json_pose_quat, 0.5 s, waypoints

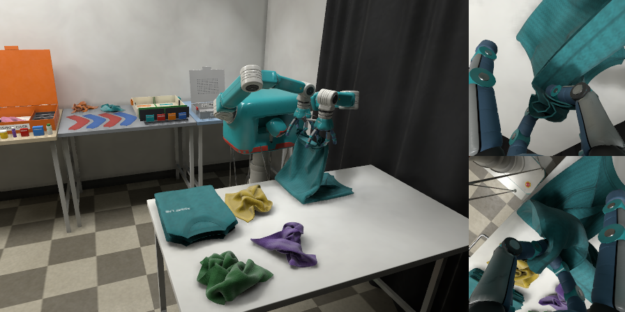R 312 28 1074, 0 0 -100, 100 -4 0, 2, tips 0 -9 120, 84 0 118, 0 7 119, -75 0 122. L 481 18 1074, 0 0 -100, -100 5 0, 1, tips 0 8 120, 76 0 122, 0 -7 119, -76 0 122. Base. Camera 1609 -991 1615, -82 42 -39, 44 90 3
{"right": {"position": [0.312, 0.028, 1.074], "rotation": [0.000, 0.721, 0.692, 0.000], "gripper": 0.002, "thumb": [0.000, -0.009, 0.120], "index": [0.084, 0.000, 0.118], "middle": [0.000, 0.007, 0.119], "ring": [-0.075, 0.000, 0.122]}, "left": {"position": [0.481, 0.018, 1.074], "rotation": [0.001, 0.689, -0.725, -0.002], "gripper": 0.001, "thumb": [0.000, 0.008, 0.120], "index": [0.076, 0.000, 0.122], "middle": [0.000, -0.007, 0.119], "ring": [-0.076, 0.000, 0.122]}, "base": [0.000, 0.000, 0.000]}

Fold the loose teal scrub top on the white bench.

{"right": {"position": [0.311, 0.008, 1.075], "rotation": [0.000, 0.748, 0.664, 0.000], "gripper": 0.000, "thumb": [0.000, 0.008, 0.108], "middle": [0.000, -0.015, 0.101], "ring": [-0.076, 0.000, 0.122]}, "left": {"position": [0.479, -0.016, 1.075], "rotation": [-0.001, 0.658, -0.753, 0.002], "gripper": 0.000, "thumb": [0.000, -0.010, 0.108], "index": [0.075, 0.000, 0.122], "middle": [0.000, 0.017, 0.100], "ring": [-0.075, 0.000, 0.122]}, "base": [0.000, -0.004, 0.072]}
